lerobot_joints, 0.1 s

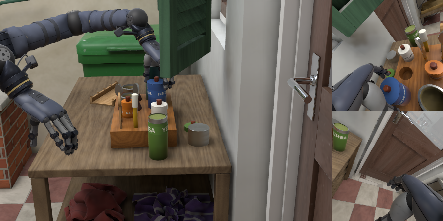R joints 106 57 -92 124 70 -81 69, 500 -200 880, 0 0 -100, 100 -1 0, 87, tips 16 -4 125, 21 97 125, 4 98 125, -12 98 121, -28 98 106. L joints 107 67 -98 92 98 -61 -3, 584 347 874, -1 1 -100, -89 46 1, 83, tips 15 3 124, 24 -94 126, 6 -95 125, -10 -41 60, -22 -40 55. Torso joints 490. Base. Camera 1026 -1064 1321, -26 90 -35, 96 28 -1
{"right_j1.pos": 106.2, "right_j2.pos": 57.2, "right_j3.pos": -91.8, "right_j4.pos": 123.9, "right_j5.pos": 69.7, "right_j6.pos": -80.5, "right_j7.pos": 69.0, "right_grip.pos": 90, "right_thumb_x.pos": 15.5, "right_thumb_y.pos": -4.3, "right_thumb_z.pos": 124.5, "right_index_x.pos": 21.1, "right_index_y.pos": 96.9, "right_index_z.pos": 125.5, "right_middle_x.pos": 3.6, "right_middle_y.pos": 97.6, "right_middle_z.pos": 125.3, "right_ring_x.pos": -12.1, "right_ring_y.pos": 98.1, "right_ring_z.pos": 121.3, "right_little_x.pos": -27.8, "right_little_y.pos": 97.9, "right_little_z.pos": 105.7, "left_j1.pos": 106.6, "left_j2.pos": 66.7, "left_j3.pos": -98.0, "left_j4.pos": 91.8, "left_j5.pos": 98.4, "left_j6.pos": -60.7, "left_j7.pos": -2.8, "left_grip.pos": 86, "left_thumb_x.pos": 14.7, "left_thumb_y.pos": 3.0, "left_thumb_z.pos": 124.5, "left_index_x.pos": 24.4, "left_index_y.pos": -94.4, "left_index_z.pos": 125.9, "left_middle_x.pos": 6.3, "left_middle_y.pos": -95.1, "left_middle_z.pos": 125.2, "left_ring_x.pos": -9.9, "left_ring_y.pos": -41.2, "left_ring_z.pos": 60.4, "left_little_x.pos": -22.0, "left_little_y.pos": -40.0, "left_little_z.pos": 54.9, "t1.pos": 489.6, "forward.pos": 0.0, "left.pos": 0.0, "turn_left.pos": 0.0}

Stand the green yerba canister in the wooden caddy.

{"right_j1.pos": 106.2, "right_j2.pos": 57.2, "right_j3.pos": -91.8, "right_j4.pos": 123.9, "right_j5.pos": 69.7, "right_j6.pos": -80.5, "right_j7.pos": 69.0, "right_grip.pos": 90, "right_thumb_x.pos": 15.3, "right_thumb_y.pos": -4.6, "right_thumb_z.pos": 124.6, "right_index_x.pos": 21.1, "right_index_y.pos": 97.0, "right_index_z.pos": 125.5, "right_middle_x.pos": 3.7, "right_middle_y.pos": 98.6, "right_middle_z.pos": 125.3, "right_ring_x.pos": -12.1, "right_ring_y.pos": 98.2, "right_ring_z.pos": 121.3, "right_little_x.pos": -27.8, "right_little_y.pos": 98.5, "right_little_z.pos": 105.3, "left_j1.pos": 106.7, "left_j2.pos": 66.6, "left_j3.pos": -98.0, "left_j4.pos": 91.7, "left_j5.pos": 98.4, "left_j6.pos": -60.8, "left_j7.pos": -2.8, "left_grip.pos": 84, "left_thumb_x.pos": 14.7, "left_thumb_y.pos": 1.0, "left_thumb_z.pos": 124.5, "left_index_x.pos": 23.4, "left_index_y.pos": -94.4, "left_index_z.pos": 124.9, "left_middle_x.pos": 6.3, "left_middle_y.pos": -94.7, "left_middle_z.pos": 125.3, "left_ring_x.pos": -9.9, "left_ring_y.pos": -40.2, "left_ring_z.pos": 66.4, "left_little_x.pos": -21.1, "left_little_y.pos": -39.0, "left_little_z.pos": 59.9, "t1.pos": 489.6, "forward.pos": 0.0, "left.pos": 0.0, "turn_left.pos": 0.0}
